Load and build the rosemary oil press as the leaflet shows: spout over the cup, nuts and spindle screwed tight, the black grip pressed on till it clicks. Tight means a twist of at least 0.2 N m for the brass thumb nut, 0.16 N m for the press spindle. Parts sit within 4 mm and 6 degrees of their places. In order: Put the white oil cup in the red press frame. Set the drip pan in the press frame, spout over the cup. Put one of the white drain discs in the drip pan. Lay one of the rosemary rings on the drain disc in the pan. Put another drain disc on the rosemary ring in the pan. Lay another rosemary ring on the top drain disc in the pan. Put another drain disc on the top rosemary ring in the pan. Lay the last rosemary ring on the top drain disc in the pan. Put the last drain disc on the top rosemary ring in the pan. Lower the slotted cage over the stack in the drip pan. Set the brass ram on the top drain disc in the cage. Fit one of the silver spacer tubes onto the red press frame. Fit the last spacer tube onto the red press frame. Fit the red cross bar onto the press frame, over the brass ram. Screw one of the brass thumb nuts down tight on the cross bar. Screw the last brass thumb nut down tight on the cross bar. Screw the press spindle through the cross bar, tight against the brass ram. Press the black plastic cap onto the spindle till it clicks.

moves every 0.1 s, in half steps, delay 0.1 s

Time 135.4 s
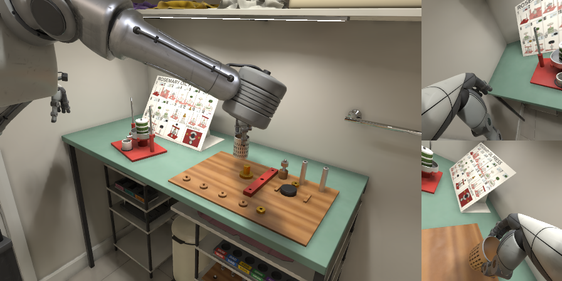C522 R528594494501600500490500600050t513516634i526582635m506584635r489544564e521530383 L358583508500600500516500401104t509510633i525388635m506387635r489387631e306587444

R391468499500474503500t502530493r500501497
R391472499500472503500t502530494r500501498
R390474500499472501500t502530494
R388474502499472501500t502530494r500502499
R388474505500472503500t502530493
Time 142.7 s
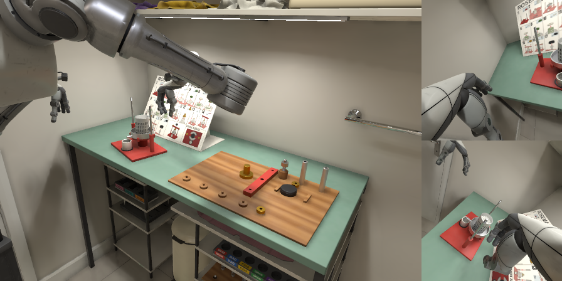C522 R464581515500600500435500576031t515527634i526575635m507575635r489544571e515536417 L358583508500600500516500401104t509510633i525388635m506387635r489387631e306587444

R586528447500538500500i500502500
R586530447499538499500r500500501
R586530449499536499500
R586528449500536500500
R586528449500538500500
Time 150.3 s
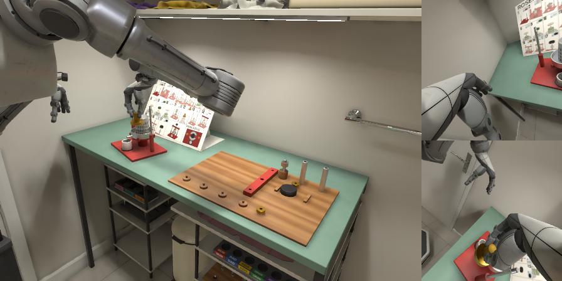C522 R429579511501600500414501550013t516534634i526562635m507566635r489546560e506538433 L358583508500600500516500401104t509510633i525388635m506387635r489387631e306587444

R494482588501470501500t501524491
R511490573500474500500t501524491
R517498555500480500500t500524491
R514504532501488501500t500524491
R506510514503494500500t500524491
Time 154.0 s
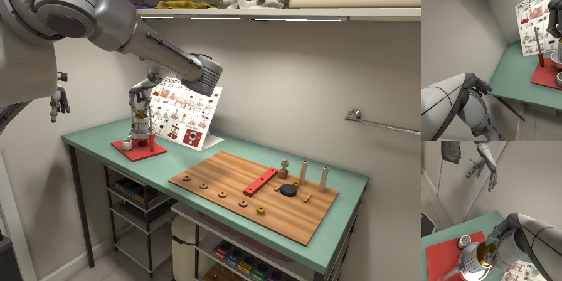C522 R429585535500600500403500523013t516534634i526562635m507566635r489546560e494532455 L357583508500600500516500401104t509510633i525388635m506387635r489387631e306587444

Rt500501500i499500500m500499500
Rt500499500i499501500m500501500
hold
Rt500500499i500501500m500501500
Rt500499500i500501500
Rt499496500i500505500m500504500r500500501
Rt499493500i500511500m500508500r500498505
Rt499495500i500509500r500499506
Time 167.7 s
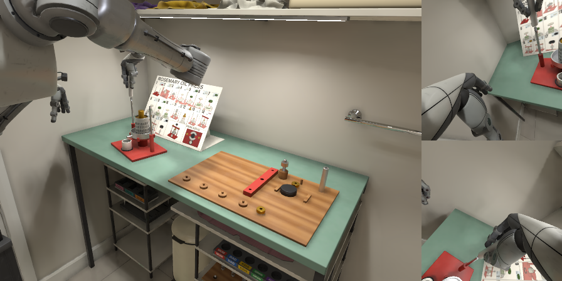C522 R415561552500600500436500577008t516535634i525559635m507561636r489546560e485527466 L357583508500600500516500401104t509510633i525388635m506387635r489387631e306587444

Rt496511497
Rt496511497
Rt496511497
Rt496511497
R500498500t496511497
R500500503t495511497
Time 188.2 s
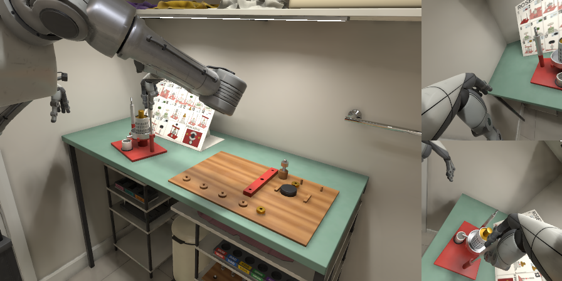C522 R442577519500600500447500585007t516537633i526559635m507562635r489547560e508540429 L358583508500600500516500401104t509510633i525388635m506387635r489387631e306587444

R498556496t494515495
R498554496t494515495
R498550496t494515495
R500538497t494515495
R498524496t494515495
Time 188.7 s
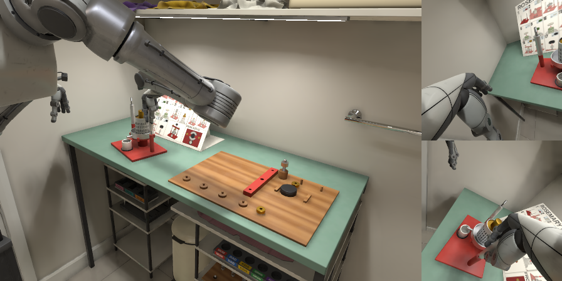C522 R442589519500600500447500585007t516537633i526559635m507562635r489547560e505546426 L358583508500600500516500401104t509510633i525388635m506387635r489387631e306587444

R498514496t497508498i499497499m500495498
R500508497t500499500i500499500m500499500
Ri500501500m500501500
hold
Rt500499499i500501499m500500499
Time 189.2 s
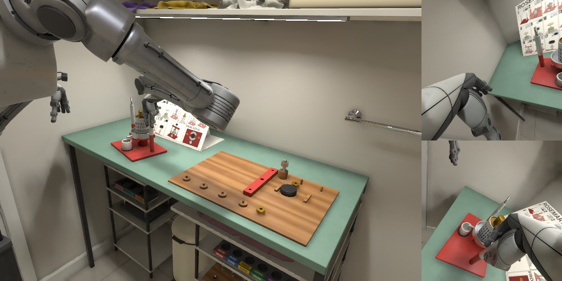C522 R442593519500600500447500585011t516535634i526561636m507565636r489547560e504548425 L358583508500600500516500401104t509510633i525388635m506387635r489387631e306587444

Rt500499500i500501500m500500499
Rt499495500i500505500m500504499
Rt499492501i501513500m500509500r500498505
R497498497t499494501i499511500m500509500r500497507
Ri499506500m500505500r500497507
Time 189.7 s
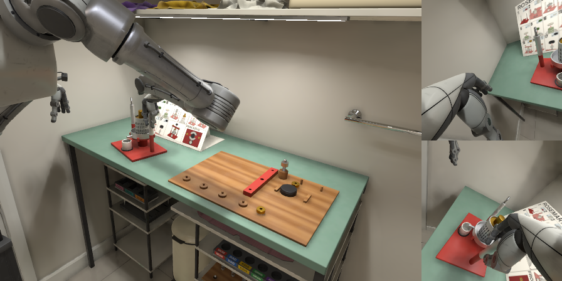C522 R442592519500600500447500585027t515529634i527572635m507573635r489545564e504548425 L358583508500600500516500401104t509510633i525388635m506387635r489387631e306587444

Rm500501500r500499506
R499486499t500501500m500499500r500500504
R499462499r500500503
R501434499t500497500i500503500m500502500
R503412497t499493500i500507500m500506500
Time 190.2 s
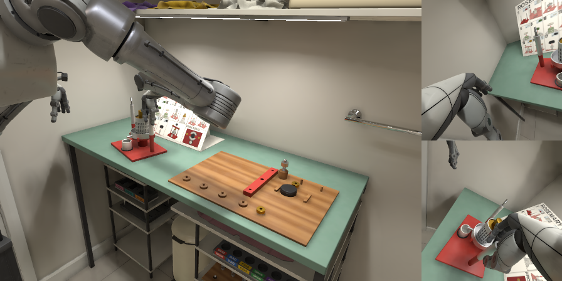C522 R442585519500600500447500585028t515528634i526573635m507574635r489543571e506544426 L358583508500600500516500401104t509510633i525388635m506387635r489387631e306587444

R515406490499498501500t498490500i500510500m500509500
R538414478499494501500i500508500m500508500
R563438466500494500500
R581472455500492500500
R592504449499490501500
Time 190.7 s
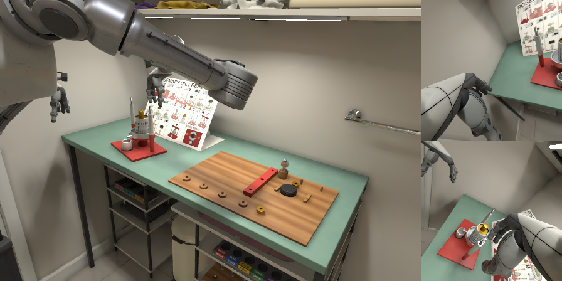C522 R454567512500600501443499582048t513519634i526583635m507583635r489543571e517530419 L358583508500600500516500401104t509510633i525388635m506387635r489387631e306587444

R592524449497492500500
R589534452499492499500
R588540454500492500500
R585544454500492500500
R585544454500492500500
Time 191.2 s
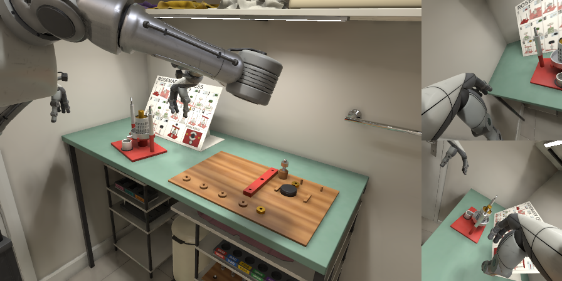C522 R478577500500600500437499577049t513518634i526583635m507584635r489543571e524523399 L358583508500600500516500401104t509510633i525388635m506387635r489387631e306587444

R584542452499492499500
R584542452499492499500
R582542454500492500500
R582542454500492500500
R584542455499492499500
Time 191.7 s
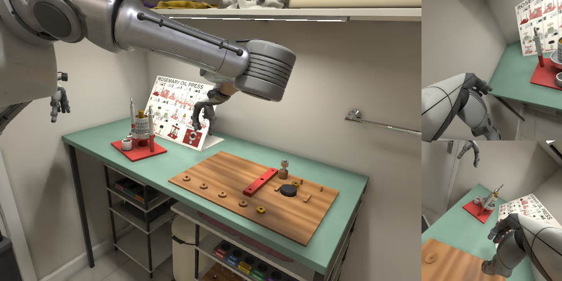C522 R501589487499600501431499572049t513518634i526583635m507584635r489543571e526518386 L358583508500600500516500401104t509510633i525388635m506387635r489387631e306587444

R585542454499492499500
R582540454499492499500
R582542454499492499500
R582542454499492499500e497510500
R582542454499492499500e497514506
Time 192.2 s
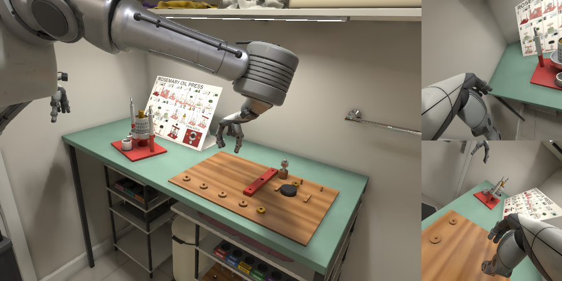C522 R522599476499600500426499567049t513518634i526583635m507584635r489543571e525519382 L358583508500600500516500401104t509510633i525388635m506387635r489387631e306587444

R581540455500492497500e496520510
R577540457500492497500e493524516
R568534463499494499500e494524524
R557530466499494499500e495520526
R543522475
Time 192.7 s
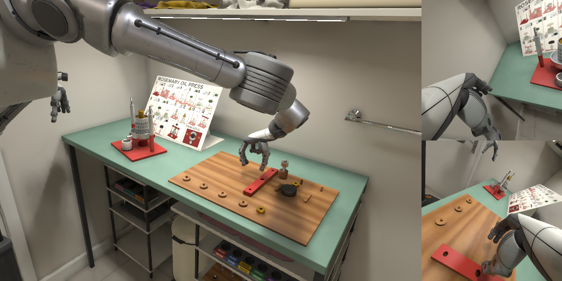C522 R542610465499600500422499562049t513518634i526583635m507584635r489543571e524524385 L358583508500600500516500401104t509510633i525388635m506387635r489387631e306587444

R533514482500496497500
R518508490
R505502494
hold
hold
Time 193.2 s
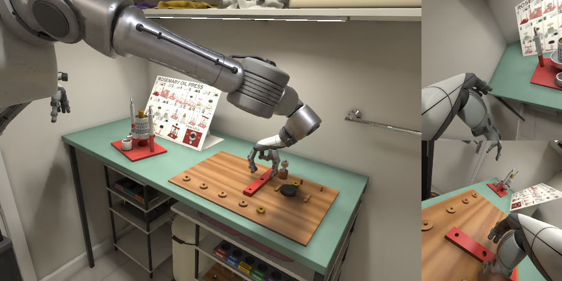C522 R549614462500600500420500560049t513518634i526583635m507584635r489543571e523526388 L358583508500600500516500401104t509510633i525388635m506387635r489387631e306587444

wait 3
R497496500
hold
R497496500
hold
hold
R499516499
R498534496499502499500
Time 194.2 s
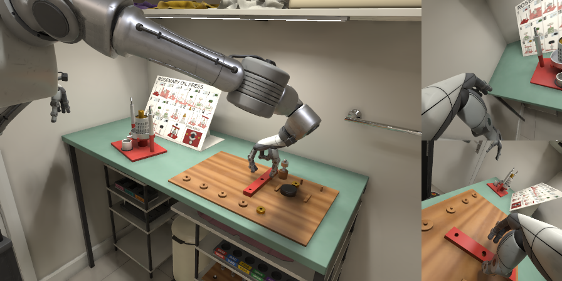C522 R549614462500600500420500560049t513518634i526583635m507584635r489543571e523526388 L358583508500600500516500401104t509510633i525388635m506387635r489387631e306587444

R498536496
R500524497500500500500t501504500i500498500m500498500
R497512500t501507500i500495500m500495500
R497504500i500495500
Rt501505500i500495500m500495500
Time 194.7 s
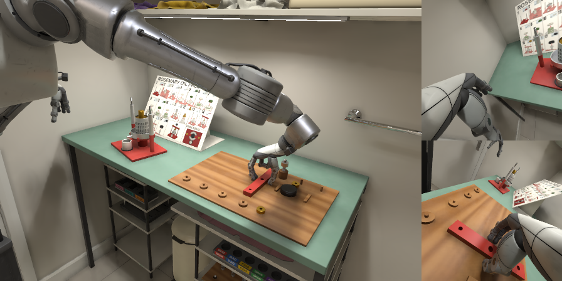C522 R549621462500600500421500561039t514524634i526579635m507580635r489543571e521531392 L358583508500600500516500401104t509510633i525388635m506387635r489387631e306587444

Rt501504500i500495500m500495500
Rt501504500i500495500m500495500
Rt501504500i500495500m500495500
Rt501504500i500495500m500495500
Rt501504500i500499500m500499500
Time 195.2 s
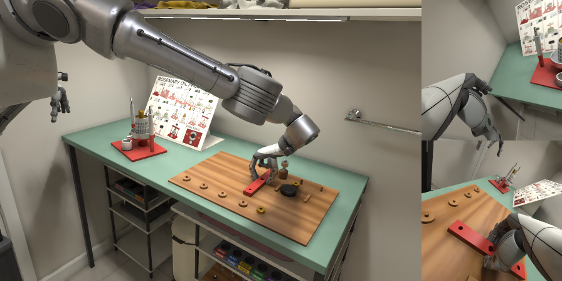C522 R549621462500600500421500561028t515529634i526573636m507574636r489543571e521531392 L358583508500600500516500401104t509510633i525388635m506387635r489387631e306587444

Rt500506499i499497499m500497499
Rt502519494i498490497m500491496r500500497
Rt503531488i498483495m499484494
Rt504533486i498482494m499483493r500500497
Rt503533486i498481494m499482493r500500497
Rt503533487r500500497
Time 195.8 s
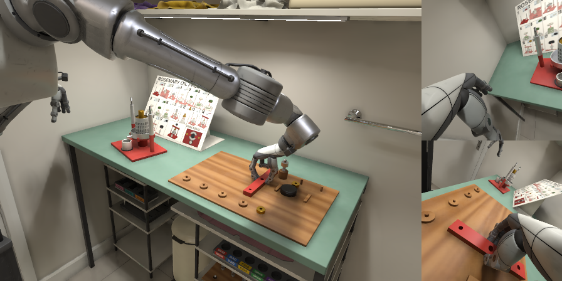C522 R550621462500600500421500561024t516532634i526572635m507572635r489543568e521531392 L358583508500600500516500401104t509510633i525388635m506387635r489387631e306587444

Rt503533487r500500497
Rt503533486r500501497
R497492497t503533486r500501497
R497472497t503533486r500501497
R497446500t503533486
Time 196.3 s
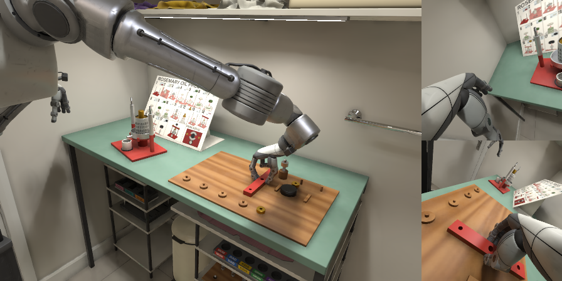C522 R549620462500600500421500561023t515532634i526572635m507572635r489544563e521530391 L358583508500600500516500401104t509510633i525388635m506387635r489387631e306587444

R497418500t503533486r500501498
R496398499t503533486e520440470
R493388499t503533486r500501499e522434474
R486388503499498501500t503533486r500501499e515436476
R468394508500492503500t503533486e511444480
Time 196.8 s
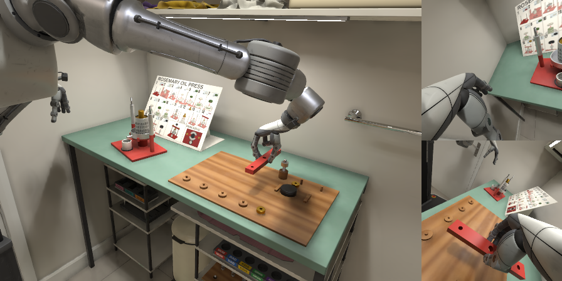C522 R549597462501600499420501561023t516532634i526572635m507572635r489546561e525518383 L358582508500600500516500401104t509510633i525388635m506387635r489387631e306587444

R449404513501488501500t503533486e509450484
R427420519501482501500t503533487e507464493
R412436524499478501500t503533487e504476501
R402454528499476501500t503533486e503486511
R398468530500476503500t503533486
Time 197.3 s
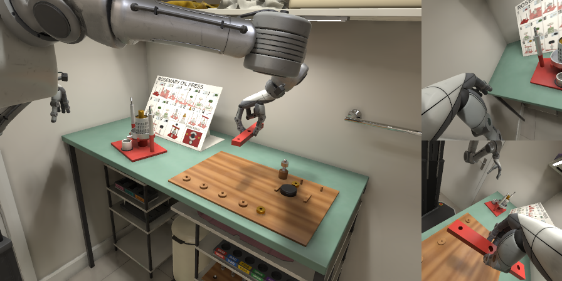C522 R529576467501600499411501546023t515532634i526572635m507572635r489546560e528505379 L358583508500600500516500401104t509510633i525388635m506387635r489387631e306587444

R393476531500474503500t503533486
R393482531501474501500t503533486
R393484531501474501500t503533486
R392484533499474501500t503533487
R393484534499474501500t503533487
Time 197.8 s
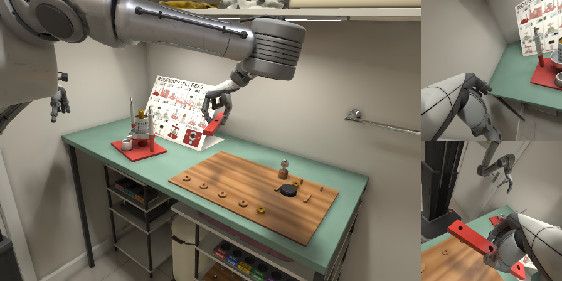C522 R502572476501600499403501524023t515532634i526572635m507572635r489546560e528509388 L358582508500600500516500401104t509510633i525388635m506387635r489387631e306587444

R395484536501474501500t503533486e495524567
R393484534501474501500t503533486e492522572
R395484536500474500500t503533486e488524577
R396484537500474500500t503533487e483526585
R398484538501474501500t503533487e477526588
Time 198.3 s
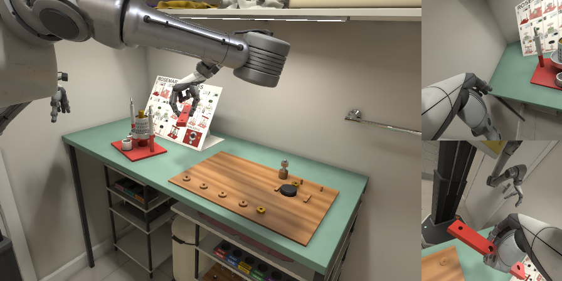C522 R475569486501600499400501500023t515532634i526572635m507572635r489546560e525515408 L358582508500600500516500401104t509510633i525388635m506387635r489387631e306587444

R396484540501474501500t503533486e472524594
R397484543501474501500t503533486
R398484544500474500500t503533486
R399484545500474500500t503533487
R402484551501474501500t502533487
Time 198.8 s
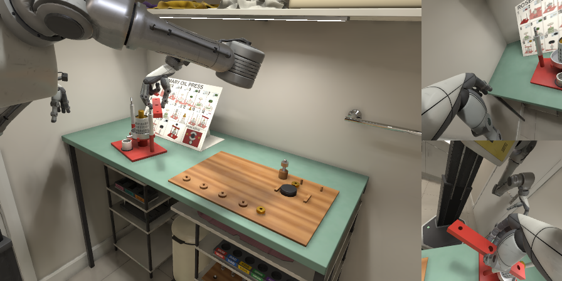C522 R451566496501600499402501478023t515532634i526572635m507572635r489546560e518520428 L358583508500600500516500401104t509510633i525388635m506387635r489387631e306587444

R405484554501474501500t502533486
R408484559500474500500t502533486
R416486566500474500500t502533487
R430488577501474501500t502533487
R447490585503474500500t502533487
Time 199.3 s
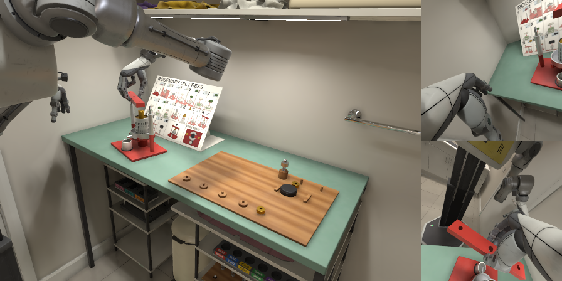C522 R427563513500600499411500455023t515532634i526572635m507572635r489546560e500521456 L358583508500600500516500401104t509510633i525388635m506387635r489387631e306587444

R480496585503476500500t502533486
R509500580503480500500t502533486
R530510561503484500500t502533487e449474543
R535516541503488500500t502533487
R527520520504492498500t502533487
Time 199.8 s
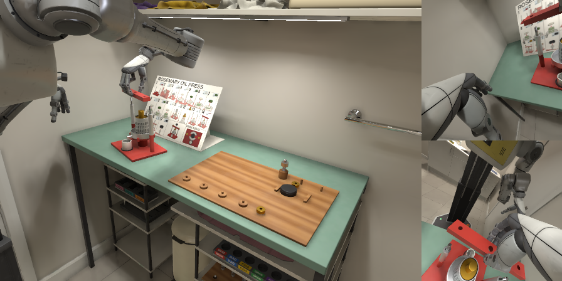C522 R426565534500600499421499438023t515532634i526571635m507572635r489546560e480515474 L357583508500600500516500401104t509510633i525388635m506387635r489387631e306587444

R514518505t502533487
R507512498501500499500t502533487
R504506498t502533486
R501502499t502533486i498483494
R500500497t502533487
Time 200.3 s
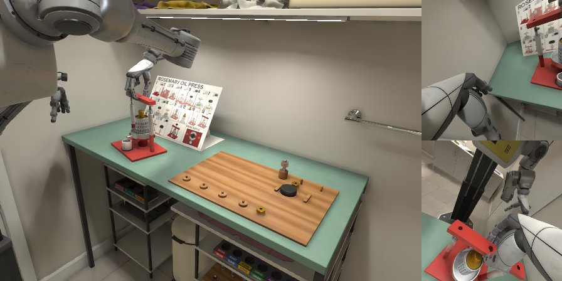C522 R429569536500600499423500436023t515532634i526571635m507572635r489546560e477515475 L357583508500600500516500401104t509510633i525388635m506387635r489387631e306587444

Rt502533487
R501498496t502533487
Rt502533487
Rt502533487
Rt502533487
Rt502533487
R501496496t502533487i497483495
R503496494t502533487
Rt502533487
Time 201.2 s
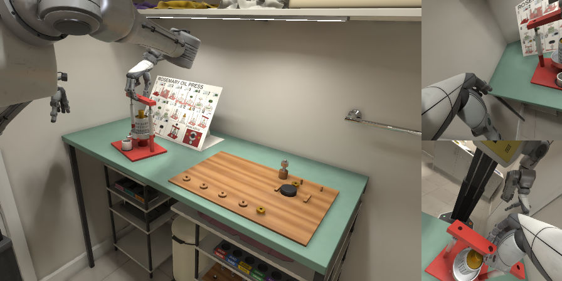C522 R429569536500600500423500437023t515532634i526571635m507572635r489546560e477516475 L357583508500600500516500401104t509510633i525388635m506387635r489387631e306587444

Rt502533486
Rt502533486
Rt502533486
Rt502533486
R500500497t502533486
R499502499t502533487
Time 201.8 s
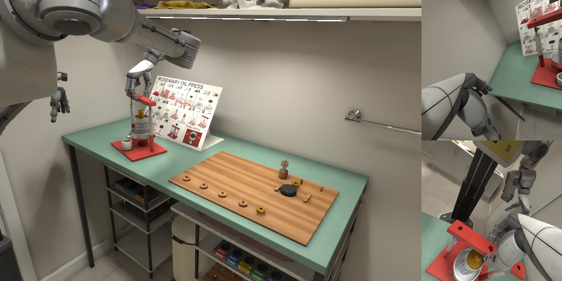C522 R429569536500600500423500437023t515532634i526572635m507572635r489546560e477516475 L357583508500600500516500401104t509510633i525388635m506387635r489387631e306587444

R500506497t502533487
R500508497t502533487
R500508497t502533486
R501510496t502533487
R501508496501500501500t502533487
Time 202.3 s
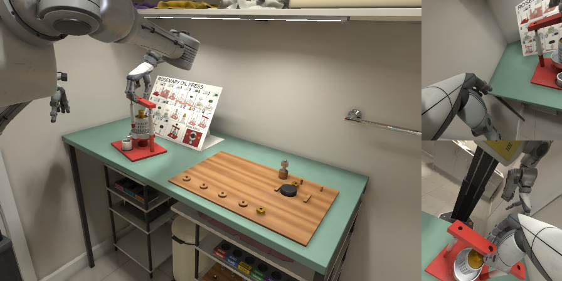C522 R429572536500600500423500437023t515532634i526572636m507572635r489546560e477517475 L357583508500600500516500401104t509510633i525388635m506387635r489387631e306587444

R501508496t502533487
R501508496t502533487
R500508497t502533487
R500508497t502533487
R501508496t502533487
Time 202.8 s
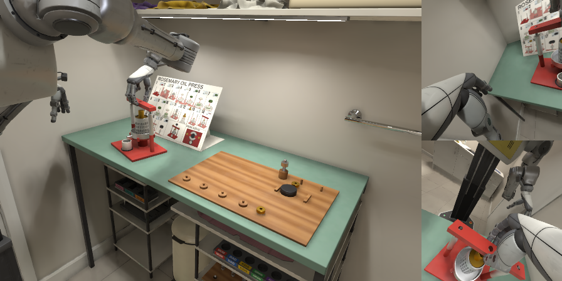C522 R429575536500600500423500437023t515532634i526572635m507572635r489546560e476519475 L357583508500600500516500401104t509510633i525388635m506387635r489387631e306587444

R501514496t502533487
R500496497t502533487
Rt502533486
Rt502533486
Rt502533487
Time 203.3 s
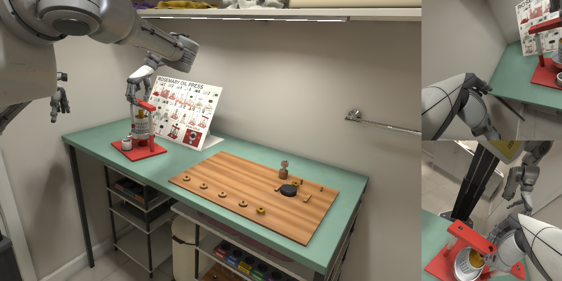C522 R429575536500600500423500437023t515532634i526572635m507572635r489546560e476519475 L357583508500600500516500401104t509510633i525388635m506387635r489387631e306587444

Rt501533487
Rt501533487
R501498499t501533487
R501500499t501533487
R501502499t501533487
R500502500t501533487i498482494
R499502499t501533487
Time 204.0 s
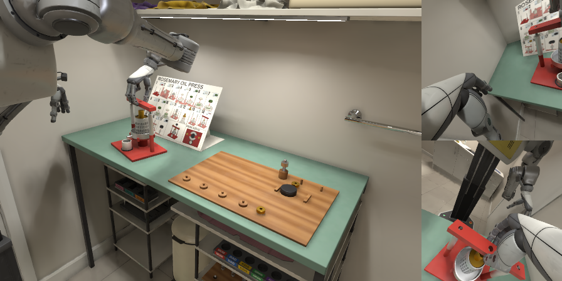C522 R429575536500600500423500437023t515532634i526572635m507572635r489546560e476519475 L357583508500600500516500401104t509510633i525388635m506387635r489387631e306587444

R497504497t501533487
R498504496t501533487
R498504493t501533487
R500504494t501533487
R503504494t501534486
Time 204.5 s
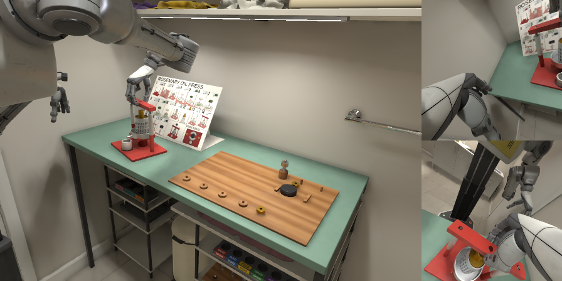C522 R429575536500600500423500437023t515531634i526571635m507571635r489546560e476519474 L357583508500600500516500401104t509510633i525388635m506387635r489387631e306587444

Rt502534486
R504504496t502534486
R506504497t502534486
R504504498t501533487
Rt501533487
R501504499t501533487
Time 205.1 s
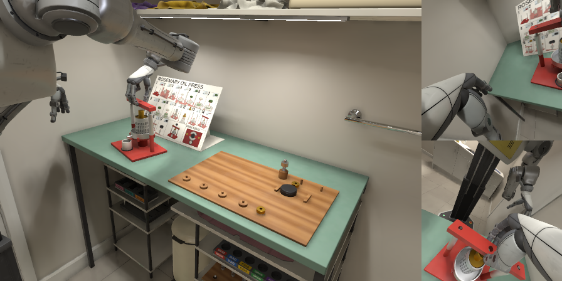C522 R429575536500600500423500437023t515531634i527571635m507571635r489546560e476519475 L357583508500600500516500401104t509510633i525388635m506387635r489387631e306587444

R500504497t501533487
Rt502533487
Rt502533486
Rt502533486
Rt502533486
R503506497t502533487
R503510497t502533487
R501516496t502533487
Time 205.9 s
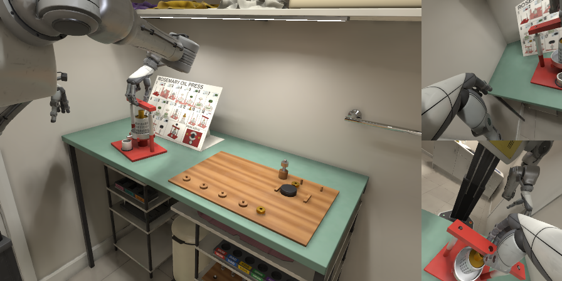C522 R429575536500600500423500437023t515531634i527571635m507571635r489546560e476519475 L357583508500600500516500401104t509510633i525388635m506387635r489387631e306587444

R503520497t502533487
R501496499t504534486
Rt504534486m499484494
Rt504534486
Rt504534486
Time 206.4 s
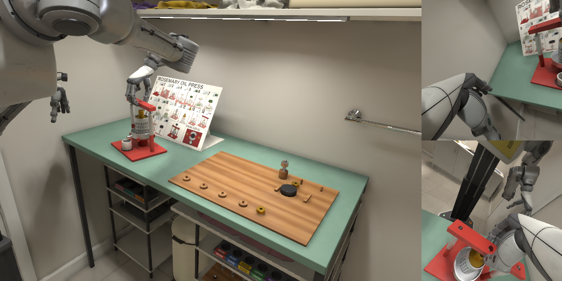C522 R429575536500600500423500437023t515531634i527571635m507571635r489546560e476519475 L357583508500600500516499401104t509510633i525388635m506387635r489387631e306587444

R501498496t504534486
Rt504534486
Rt504534486i497483494
R497500497t504534486
R496502496t504534486
R498502493t504534486
R501498493t504534486
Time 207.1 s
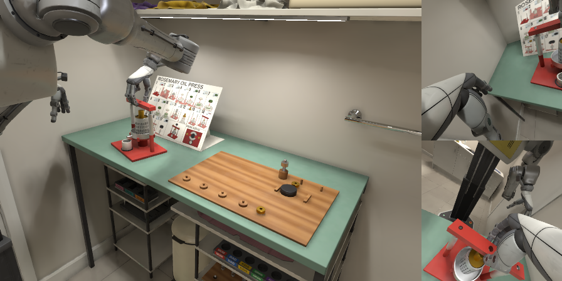C522 R428575536500600500423500437023t515531634i526571635m507571635r489546560e476519474 L357583508500600500516500401104t509510633i525388635m506387635r489387631e306587444

R505498494t504534486
R507498496t504534486
R507498496t504534486
R507496498t504534486
R507496501t504534486m499483492
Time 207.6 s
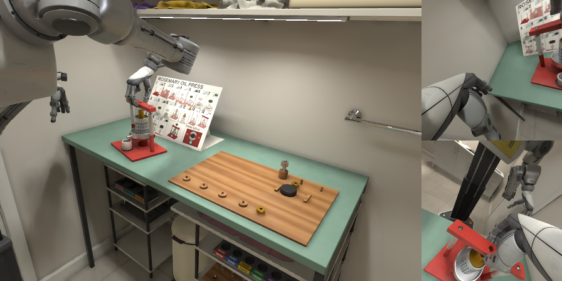C522 R429576536500600500423500437023t515531634i526571635m507571635r489546560e476520474 L357583508500600500516500401104t509510633i525388635m506387635r489387631e306587444

R504496501t504534486
R501496501t503533487i497482494
R500496500t503533487
R499496499t503533487
R498496496t503533487
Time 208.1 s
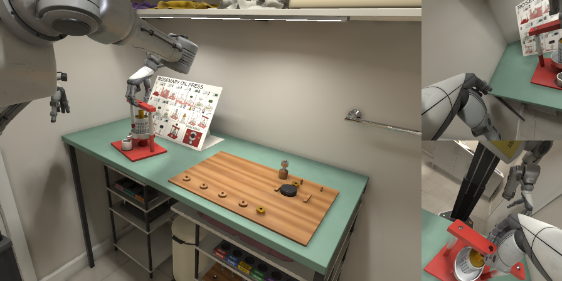C522 R429576536500600500423500437023t515532634i526571635m507572635r489546560e475520475 L357583508500600500516500401104t509510633i525388635m506387635r489387631e306587444

R501496496t503533487
R504496496t503533487m499483493
Rt503533487
Rt503533487
Rt503533487
